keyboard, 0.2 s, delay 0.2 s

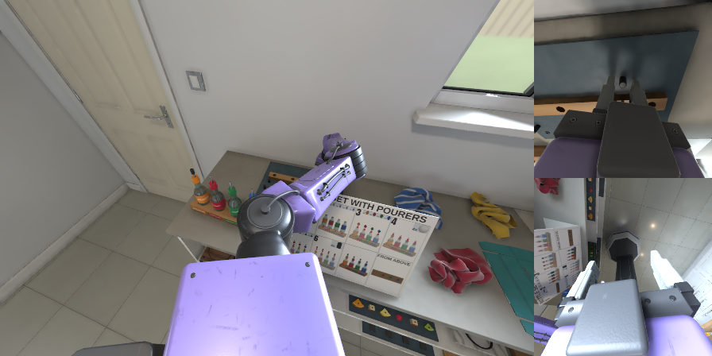R 438 270 -115, 0 100 0, 9 0 -100, 94. L 290 663 660, 0 100 0, 84 0 -54, 30. Base. Head 85 46. Camera 703, 0 72 70, 100 0 0

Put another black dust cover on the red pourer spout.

L> d1 f1
